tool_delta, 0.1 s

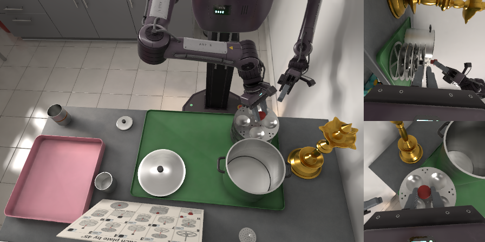R 248 809 458, 31 87 -39, -78 0 -63, 30. L 364 867 572, -53 0 -85, 0 -100 0, 8. Base. Camera 996, -6 88 48, 100 7 0

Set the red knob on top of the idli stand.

R495507495501501500483 L492503503500500501501 B500498499
